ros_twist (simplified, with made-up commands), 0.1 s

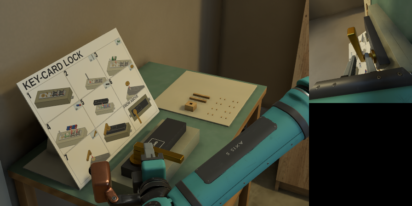R 656 373 116, 51 -86 0, -1 0 -100, 26. Camera 322 1074 701, 36 -79 -50, -92 -40 -2

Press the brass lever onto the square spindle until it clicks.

twist: {linear: {x: -0.055, y: 0.099, z: 0.044}, angular: {x: 0.00, y: 0.00, z: 0.00}}
gripper: {position: 0.026}
